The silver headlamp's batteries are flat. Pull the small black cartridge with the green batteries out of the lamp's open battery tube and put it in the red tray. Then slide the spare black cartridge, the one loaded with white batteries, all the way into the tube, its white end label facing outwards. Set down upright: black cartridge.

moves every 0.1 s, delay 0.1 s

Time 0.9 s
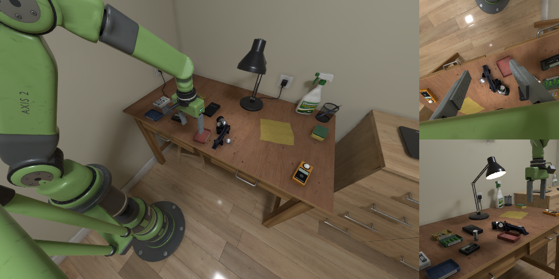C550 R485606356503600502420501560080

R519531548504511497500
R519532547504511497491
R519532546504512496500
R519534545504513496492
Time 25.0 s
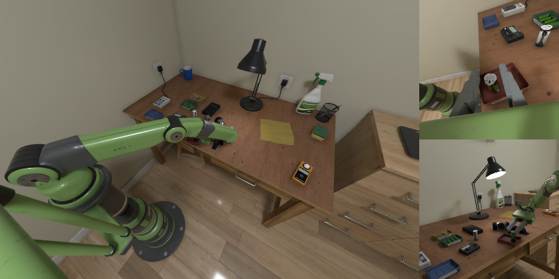C550 R477642384422544545550500586040

R499480538498512498500
R499484551498516498500
R499488558498518498500
R499493562497518498500
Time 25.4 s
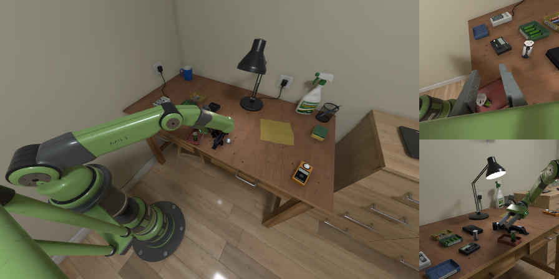C550 R476634397429546553560500580040

R500498564497518497500
R501503559497518497500
R501508550498518497500
R501512537498516498500
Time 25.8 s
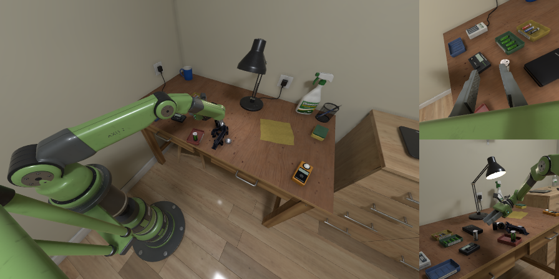C550 R476633419444550566577501564040

R502514526498513498500
R502511514499509499500
hold
hold
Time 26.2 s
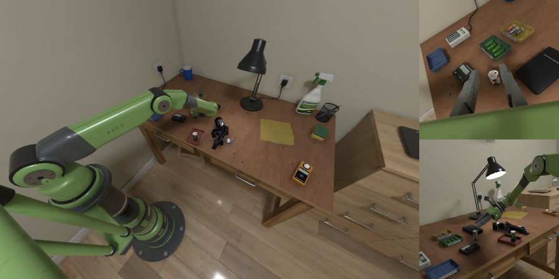C550 R476637430457553573587501550040

hold
R498505504
R497510508
R495514511
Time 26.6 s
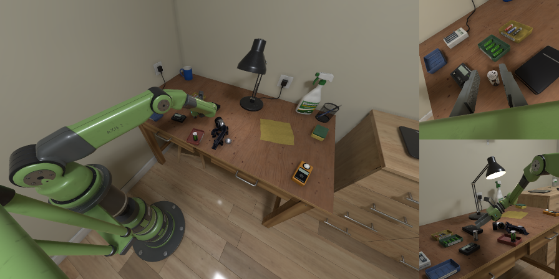C550 R476638431458553574587500549040

R496513509
R497511506
R499509504
hold
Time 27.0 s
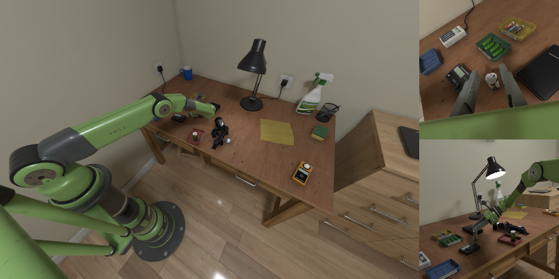C550 R475642434458553574587500549040

hold
hold
R500500500500500500460
hold
hold
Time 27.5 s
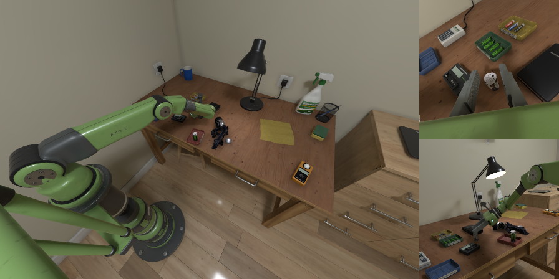C550 R475644435458553574587500549040

hold
hold
hold
hold
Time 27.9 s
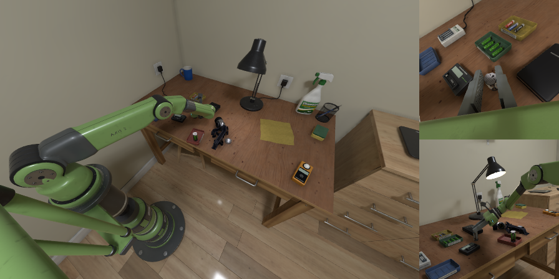C550 R475644435458553574587500549024

hold
R500491498499499499500
R500482496499497497500
R501478493497493493500
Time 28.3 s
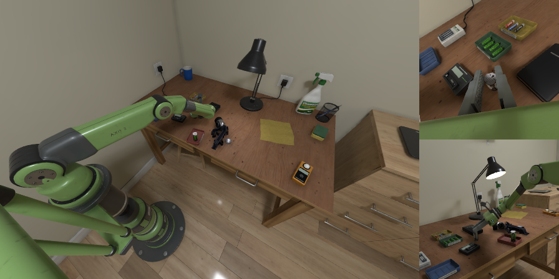C550 R475643435458553574587500549023

R502483491495488489500
R502488489494486486500
R503490488494485485500
R503492485494485485500
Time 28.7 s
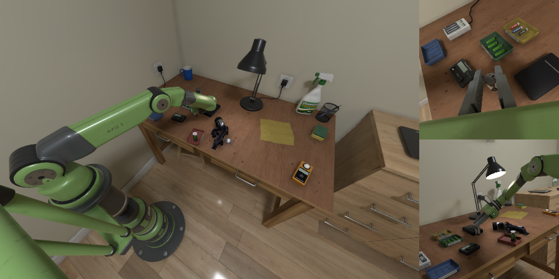C550 R475637432456562565580493560023

R505493484493484485500
R505495483493485485500
R506496483493485485500
R506498482494485485500
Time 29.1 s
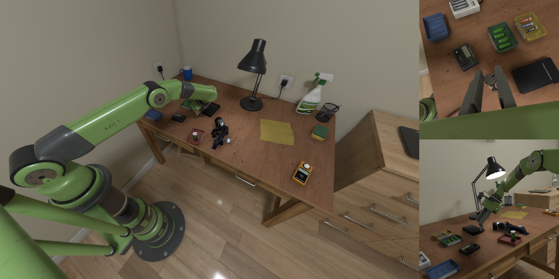C550 R477634426458575551564484575023

R507499481493485485500
R507499481493485485500
R508500481493485485500
R508502481494485485500
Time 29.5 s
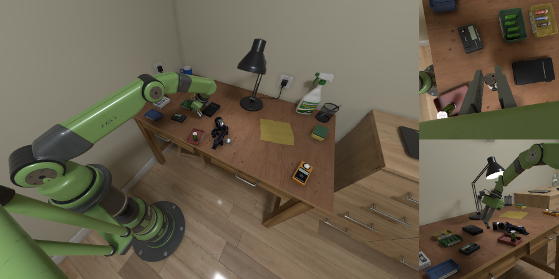C550 R479633419466586537545480587023

R509503480494485485500
R509504480493485485500
R510504481493485485500
R510506482493485485500
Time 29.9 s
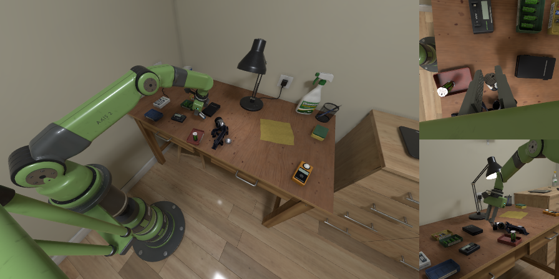C550 R482634413476594526526481595023

R511506482494485485500
R511508483494485485500
R511508484493485485500
R510509486493485485500
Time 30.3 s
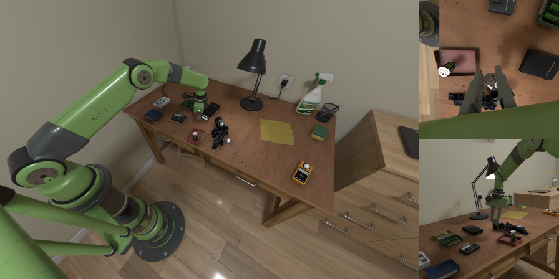C550 R487636405493599513501487599023

R511509487493485485500
R511510488494485485500
R511511490494485485500
R510511492494485485500
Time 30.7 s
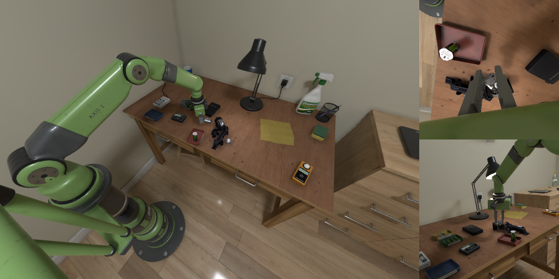C550 R491640400510599505479497598023

R510512494493486485500
R510513496495489488500
R509515498496492491500
R506511498498495495500
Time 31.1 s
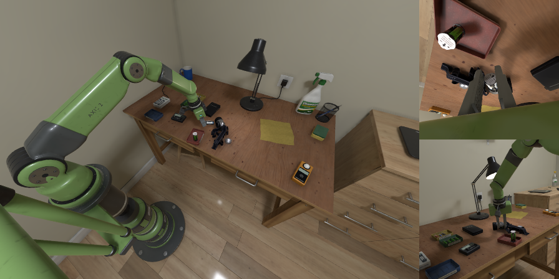C550 R494645398528596501463510592023

hold
hold
hold
hold
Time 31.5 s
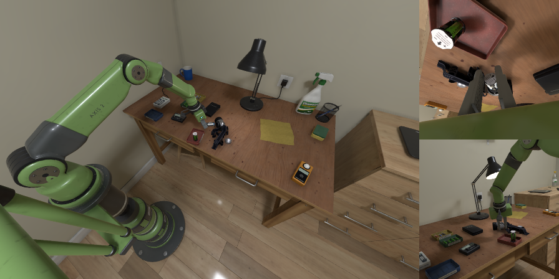C550 R496647397532595500459514590023

R504503500502501495500
R506507500504501490500
R506509501505500488500
R504507501504499490500
R504505501503500492500
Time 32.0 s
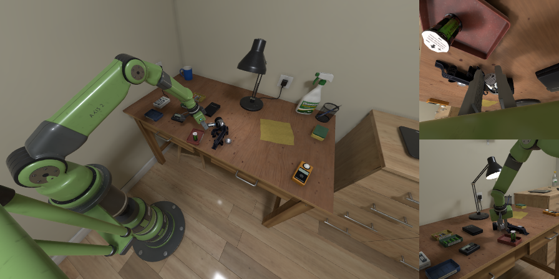C550 R498649397541591503461514591023

R503505501503500492500
R503505501503500493500
R503505500503500493500
R504504500503501494500
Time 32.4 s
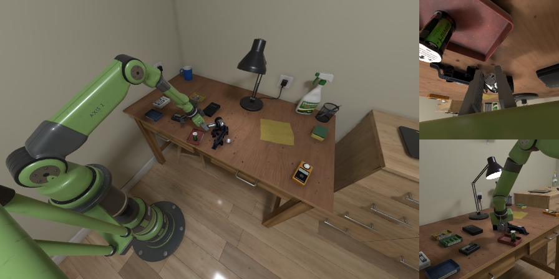C550 R499651398550586507462514591023

R503504500503500494500
R503503501502500495500
R504503502501500496500
R504502502
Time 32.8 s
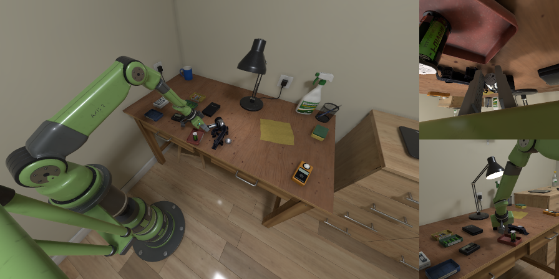C550 R500653398556582510463514592023

R504501502
R503500501
hold
R501499500499500502500
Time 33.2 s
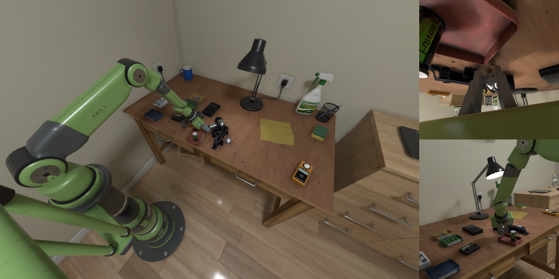C550 R501654398558581510464514592023

R500498500498500505500
R500497499497500507500
R500497499497500508500
R500497499497500508500
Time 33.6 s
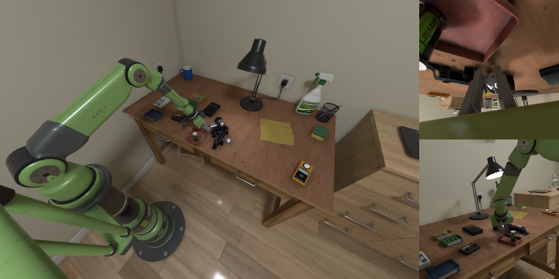C550 R502653398554584508463514592023

R500497500497500508500
R499497500497500507500
R499497500497500507500
R500497500497500507500
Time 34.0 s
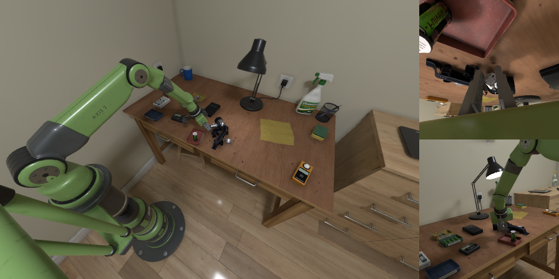C550 R501652398545589505462514591023

R500497500497500508500
R500497500497500508500
R500497500497500508500
R501496500497500508500
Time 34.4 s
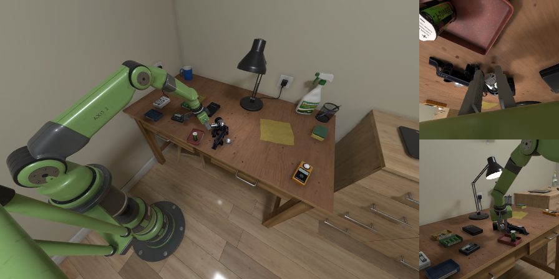C550 R501651398536593501461514591023

R501496501497500508500
R502498501498499506500
R502500501
hold
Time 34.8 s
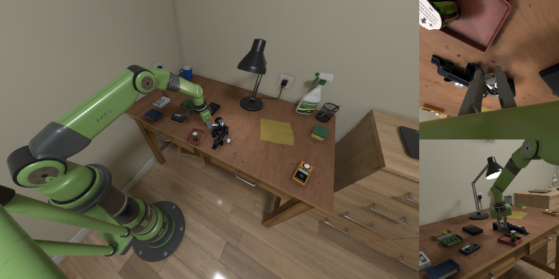C550 R502650398527596498459513590023

hold
hold
R501500501
R502501501
R503501501
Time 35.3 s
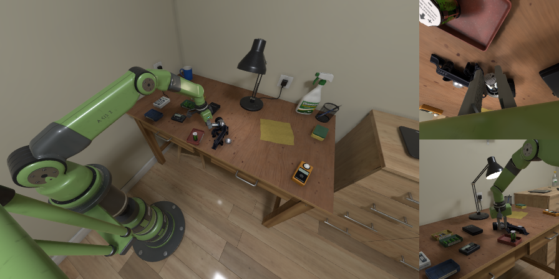C550 R502650399526597498458513590023

R503501501
R503501501
R503501501
R504501501
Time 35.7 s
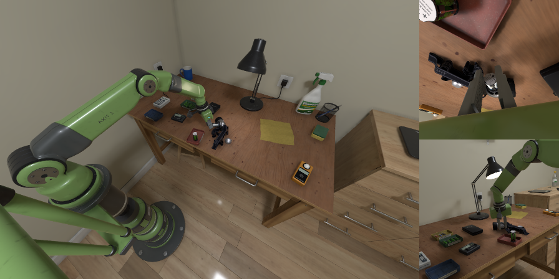C550 R503650399526597498459513590023

R504501501
R503501501
R503502501
R503502502
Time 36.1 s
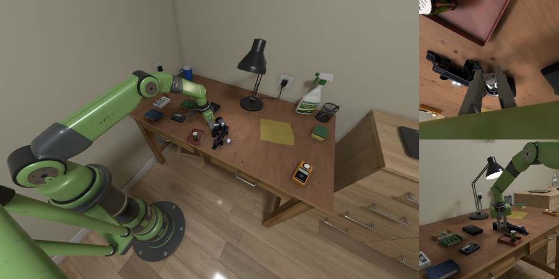C550 R504650399526597498458513590023

R503502501
R503501501
R503501501
R503501501
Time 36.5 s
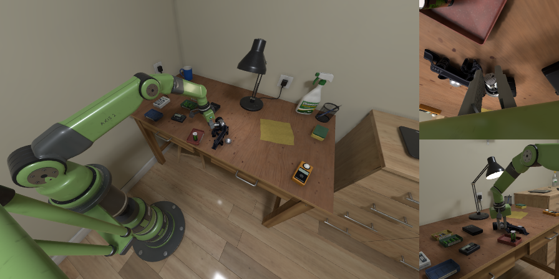C550 R506651400526597498459513590023

R503501501
R503501501
R503501501
R503501501
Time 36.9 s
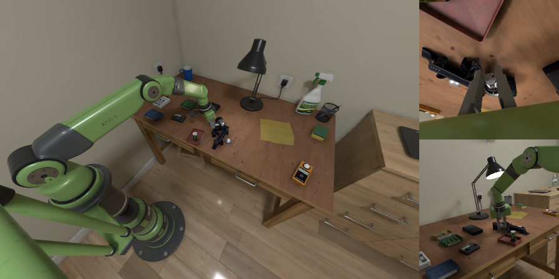C550 R507651400526597498459513590023

R503501502
R503501502
R503502501
R504502501
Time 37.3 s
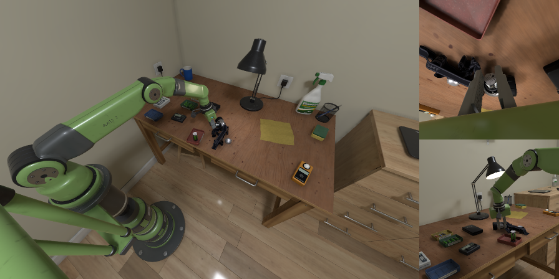C550 R508652401526597498459513590023

hold
R503501501
R503501501
R504501501
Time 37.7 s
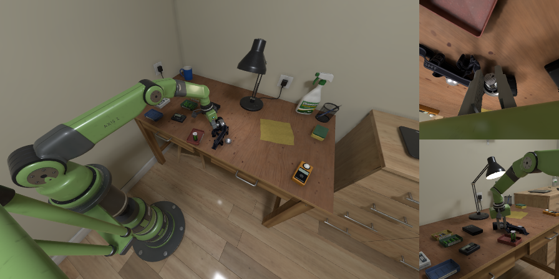C550 R509652401526597498459513590023

R503501501
R503502501
R503501502
R502501501
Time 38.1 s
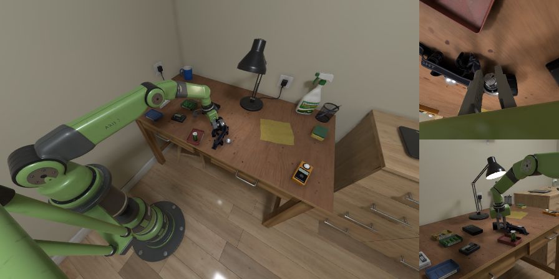C550 R510653402526597498459513590023

hold
hold
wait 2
R501500500
R501501501
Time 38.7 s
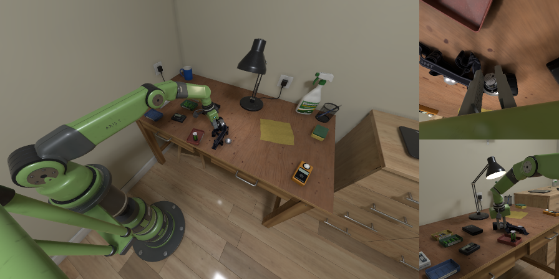C550 R510653402526597498458513590023

R502501501
R502501501
R502501501
R502501501
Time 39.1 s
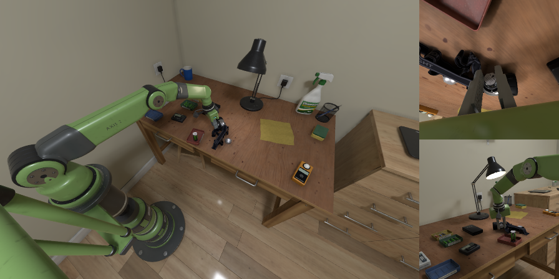C550 R511653402526597498459513590023

R502501501
hold
R502501501
hold
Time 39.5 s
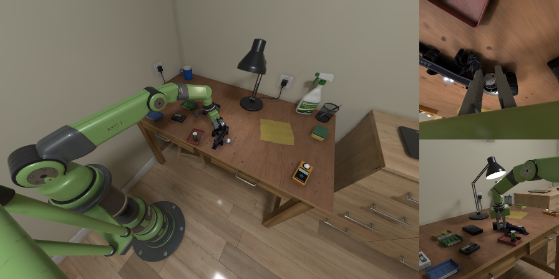C550 R512653402526597498459513590023

hold
R501501500
hold
hold
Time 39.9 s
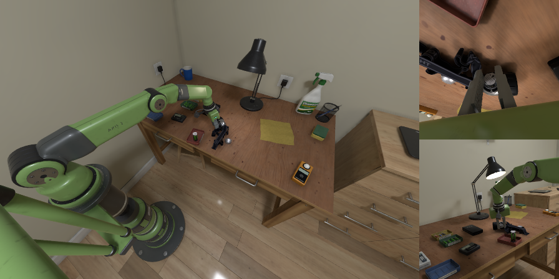C550 R512653402526597498459513590023

hold
R500501500500500500510
R500501500500500500509
hold
hold
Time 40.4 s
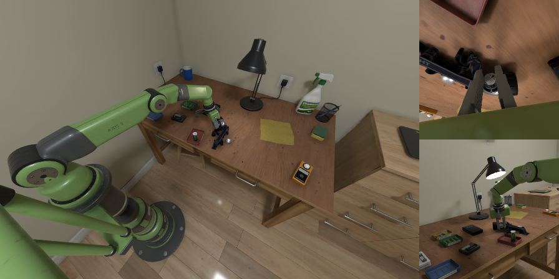C550 R512653403526597498459513590026

hold
hold
R498496499
R495490499
R492481498500500500513
